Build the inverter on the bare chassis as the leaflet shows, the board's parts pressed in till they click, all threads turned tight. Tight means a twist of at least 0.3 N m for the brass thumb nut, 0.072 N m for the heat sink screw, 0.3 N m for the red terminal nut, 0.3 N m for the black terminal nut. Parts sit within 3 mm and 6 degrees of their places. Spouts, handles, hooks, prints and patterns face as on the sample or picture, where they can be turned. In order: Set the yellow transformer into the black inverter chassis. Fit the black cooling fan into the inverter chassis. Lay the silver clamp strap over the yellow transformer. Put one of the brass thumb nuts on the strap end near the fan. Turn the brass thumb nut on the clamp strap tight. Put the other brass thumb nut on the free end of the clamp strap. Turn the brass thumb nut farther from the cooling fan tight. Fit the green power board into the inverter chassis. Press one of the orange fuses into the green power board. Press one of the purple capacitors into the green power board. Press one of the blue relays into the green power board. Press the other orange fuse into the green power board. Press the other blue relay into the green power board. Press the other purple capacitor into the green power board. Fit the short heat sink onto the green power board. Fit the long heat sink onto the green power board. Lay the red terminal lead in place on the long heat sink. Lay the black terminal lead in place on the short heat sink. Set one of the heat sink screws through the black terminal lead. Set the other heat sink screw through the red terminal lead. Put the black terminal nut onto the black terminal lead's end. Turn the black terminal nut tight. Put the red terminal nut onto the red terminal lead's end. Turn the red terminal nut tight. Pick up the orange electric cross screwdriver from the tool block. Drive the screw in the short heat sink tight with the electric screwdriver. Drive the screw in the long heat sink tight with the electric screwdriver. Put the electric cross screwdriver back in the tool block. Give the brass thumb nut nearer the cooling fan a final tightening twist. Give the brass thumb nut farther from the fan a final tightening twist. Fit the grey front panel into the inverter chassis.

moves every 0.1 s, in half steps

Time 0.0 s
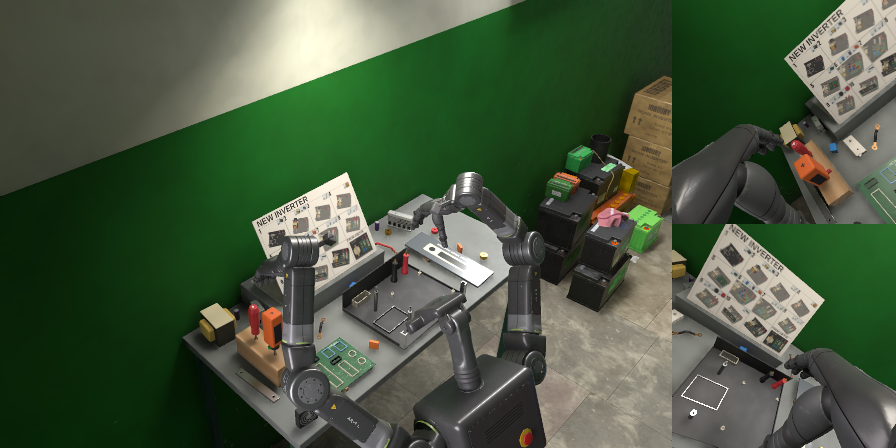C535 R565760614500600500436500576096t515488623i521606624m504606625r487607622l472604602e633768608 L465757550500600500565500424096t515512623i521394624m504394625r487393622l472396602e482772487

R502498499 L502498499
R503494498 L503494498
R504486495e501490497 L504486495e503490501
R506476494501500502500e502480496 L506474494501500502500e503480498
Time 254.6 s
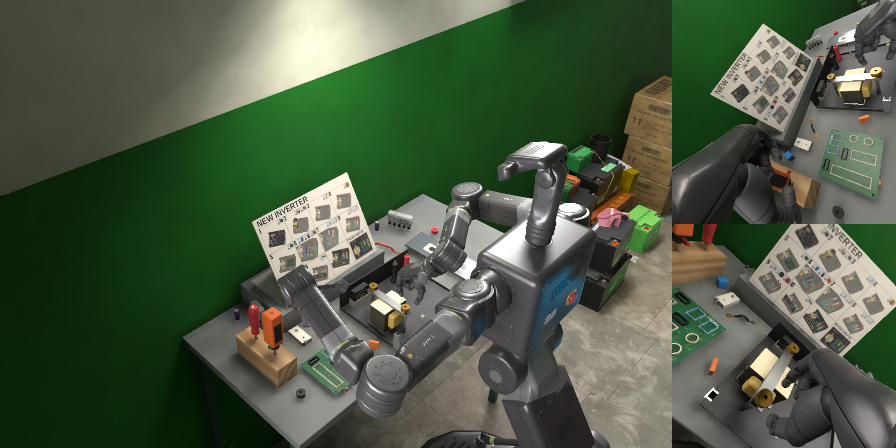C535 R551803595500600500423500563023t516522624i513576627m507543574r490540566l479539560e599757653 L480772542500600500507500400020t517478607i517428608m506457574r490460566l479461559e523737457

R486500493e485480491
R493498497502500499500
R500498500
hold
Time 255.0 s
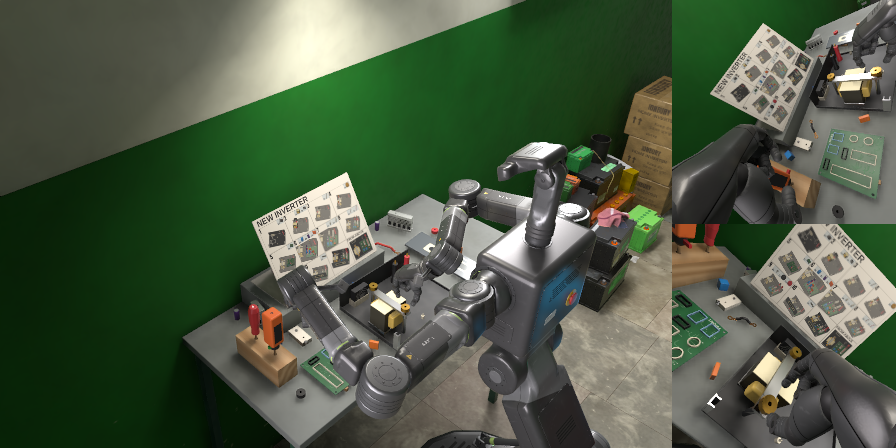C535 R549803594500600501423500563022t516522624i513576627m507543574r490540566l479539560e597754652 L480772542500600500507500400020t517478607i517428608m506457574r490460566l479461559e523737457

hold
hold
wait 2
R501508502
R501516502
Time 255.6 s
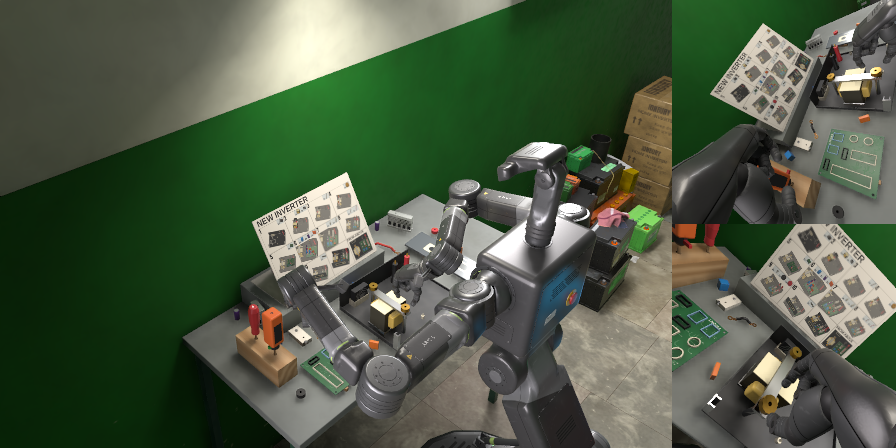C535 R549804594500600501423500563022t516522624i513576627m507543574r490540566l479539560e597754652 L480772542500600500507500400020t517478607i517428608m506457574r490460566l479461559e523737457

R501518502
R501514502
R503508501
R503502501
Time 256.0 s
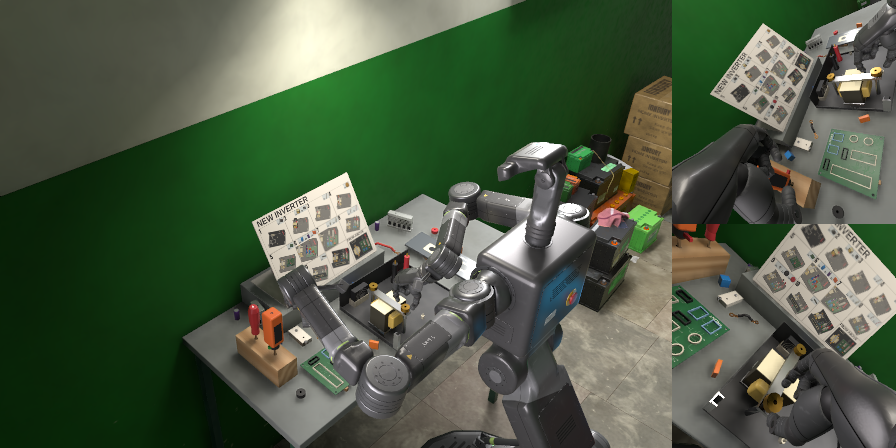C535 R549807594500600501423500563022t516522624i513576627m507543574r490540566l479539560e597756652 L480772542500600500507500400020t517478607i517428608m506457574r490460566l479461559e523737457

hold
hold
R501500502
R501504502
R501508502
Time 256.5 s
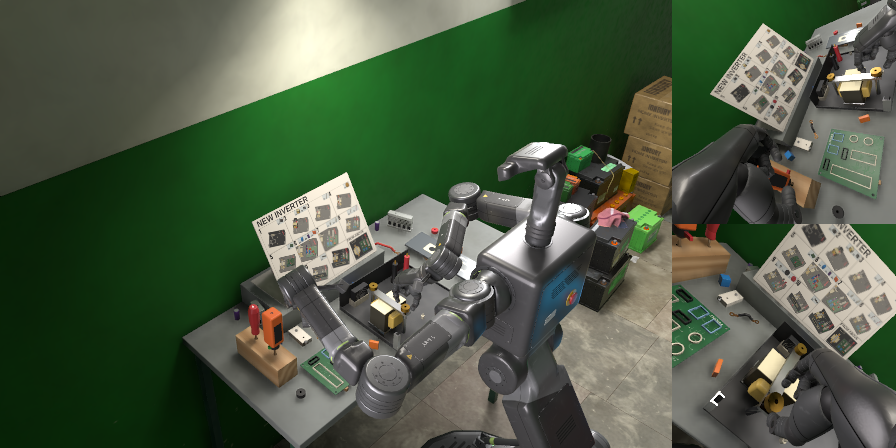C535 R549808594500600501423500563022t516522624i513576627m507543574r490540566l479539560e597757652 L480772542500600500507500400020t517478607i517428608m506457574r490460566l479461559e523737457

R501508502
R501508502
R503508501
R503508501
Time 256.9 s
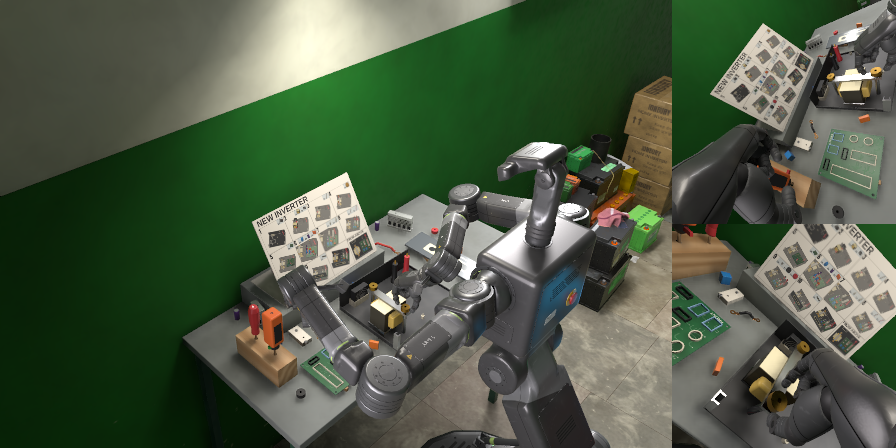C535 R549810594500600501423500563022t516522624i513576627m507543574r490540566l479539560e598758652 L480772542500600500507500400020t517478607i517428608m506457574r490460566l479461559e523737457

R501508502
R501506502
hold
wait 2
Rt499502500i499498500
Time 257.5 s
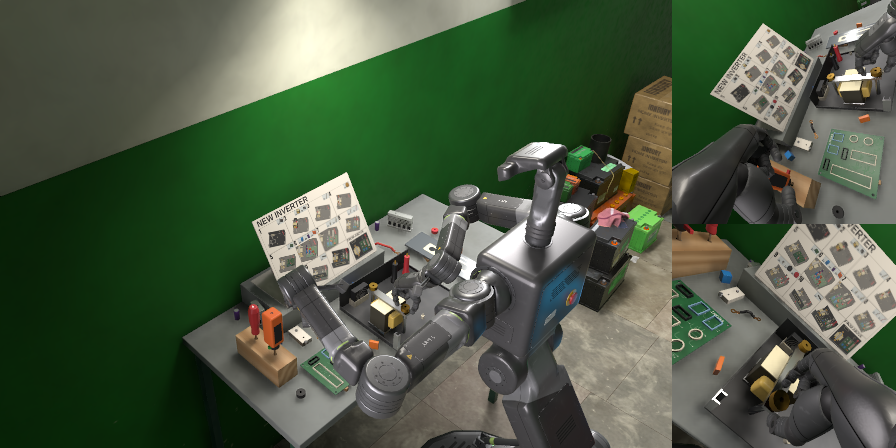C535 R549811594500600501423500563022t516522624i513576627m507543574r490540566l479539560e598759652 L480772542500600500507500400020t517478607i517428608m506457574r490460566l479461559e523737457

R501498502498496501500
R501498502500488500500
R500498504500478500500
R499498503500458500500e522478526
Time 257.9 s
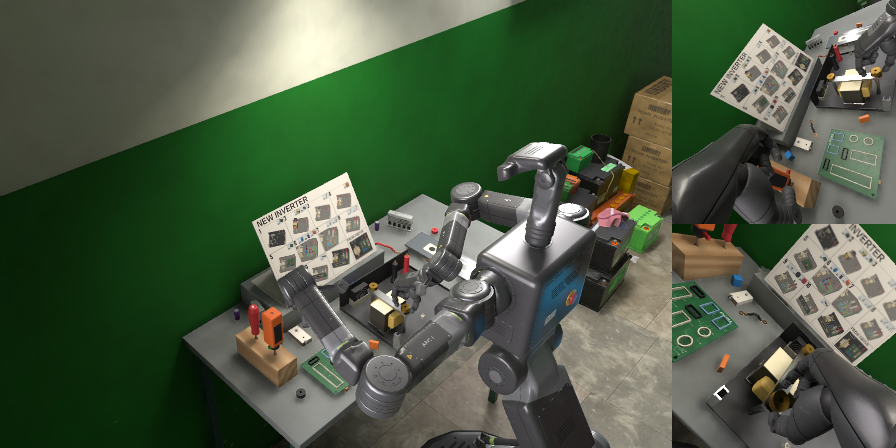C535 R549811594500600501415500553020t515524624i513574627m507543574r490540566l479539560e599758654 L480772542500600500507500400020t517478607i517428608m506457574r490460566l479461559e523737457

R501498502500440500500
R504498502500432500500e542470544
R502498503498432501500
R501498502498444501500
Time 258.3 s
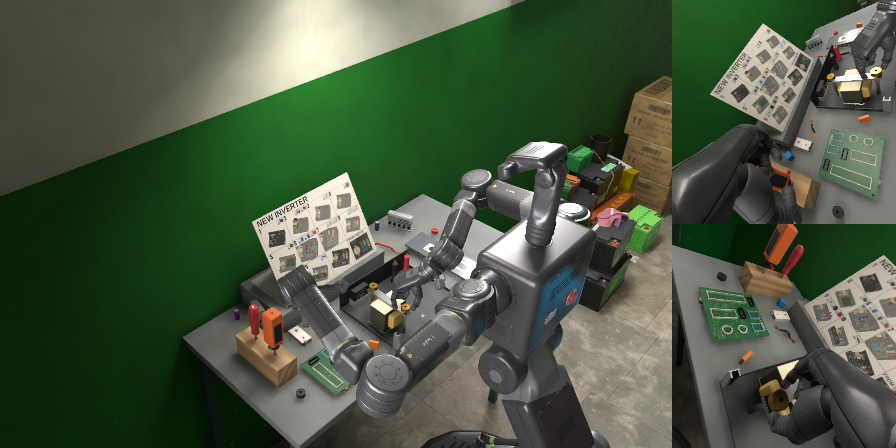C535 R549811594500600501401500513020t515524624i514574627m507543574r490540566l479539560e608752662 L480772542500600500507500400020t517478607i517428608m506457574r490460566l479461559e523737457

R501498502498460501500e522478519
R503498501499480498500
R500498500
hold
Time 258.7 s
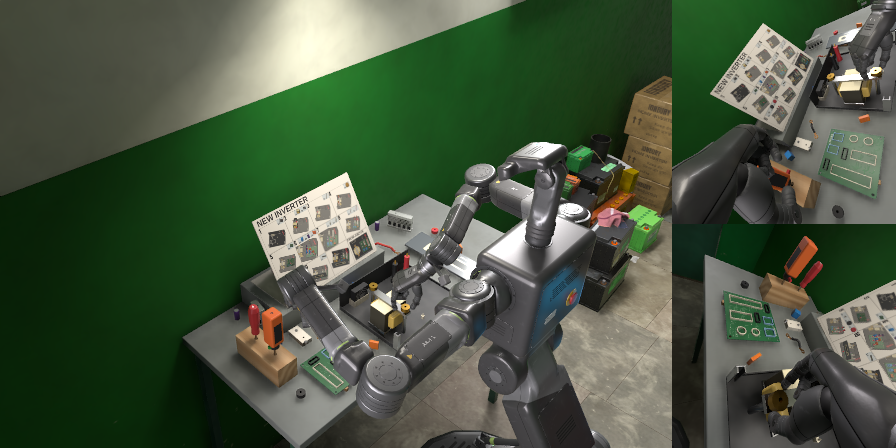C535 R549811594500600501400501494020t515524624i514574627m507543574r490540566l479539560e611748665 L480772542500600500507500400020t517478607i517428608m506457574r490460566l479461559e523737457

R503498501498500501500
hold
hold
hold
hold
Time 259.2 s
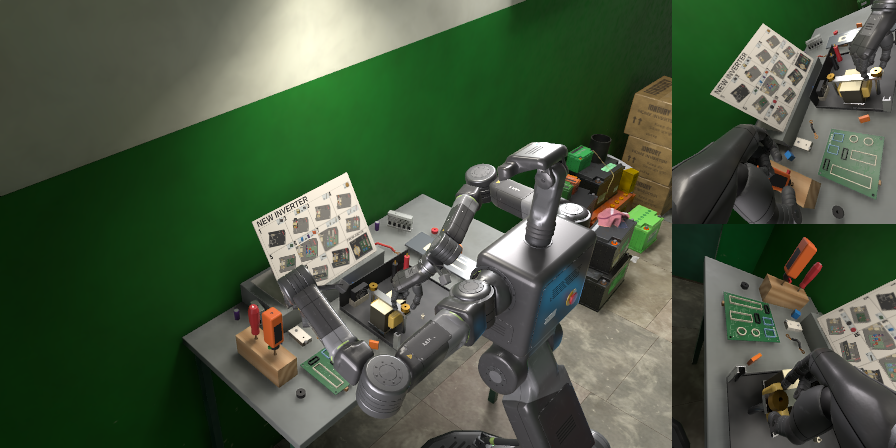C535 R549811594500600500400500494020t515524624i514574627m507543574r490540566l479539560e611748665 L480772542500600500507500400020t517478607i517428608m506457574r490460566l479461559e523737457

R502500499
hold
R501500502
hold
Rt500502500i499491499
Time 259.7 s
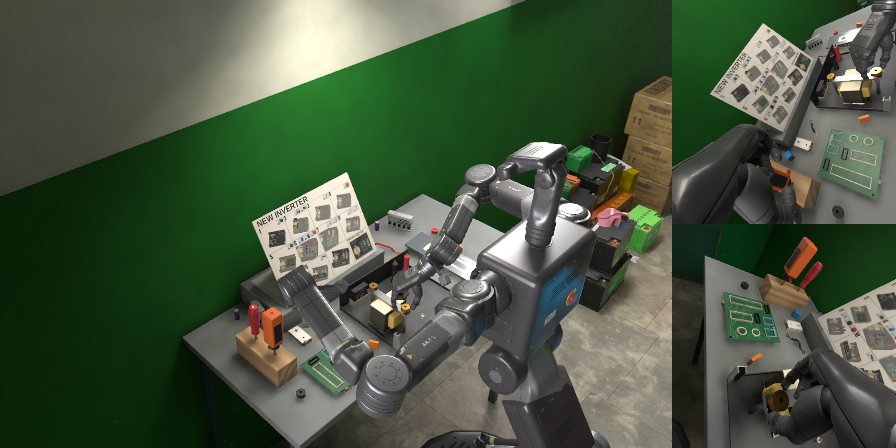C535 R549811594500600500400500494020t515524624i514574627m507543574r490540566l479539560e611749665 L480772542500600500507500400020t517478607i517428608m506457574r490460566l479461559e523737457

Rt500504500i499489499
R503498501t500504500i499490500
Rt500501500i499493500
Rt500501500i499496499
